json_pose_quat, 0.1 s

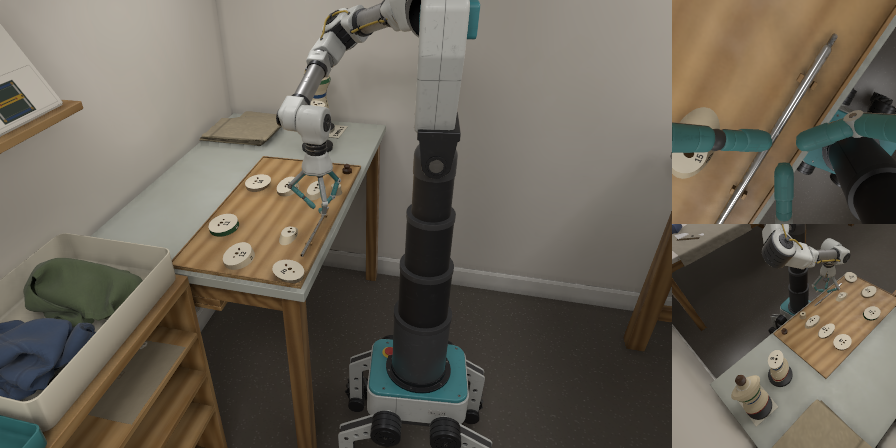R 314 -146 844, 0 0 -100, -99 12 0, 21, tips 0 -17 167, 15 9 167, -15 9 167. Base. Camera 60 1122 1652, 14 -83 -55, -99 -14 -3
{"arm": {"position": [0.314, -0.146, 0.844], "rotation": [0.001, 0.665, -0.747, 0.000], "gripper": 0.021, "thumb": [0.000, -0.017, 0.167], "index": [0.015, 0.009, 0.167], "middle": [-0.015, 0.009, 0.167]}, "base": [0.000, 0.000, 0.000]}

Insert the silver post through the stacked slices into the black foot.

{"arm": {"position": [0.314, -0.146, 0.833], "gripper": 0.022}}
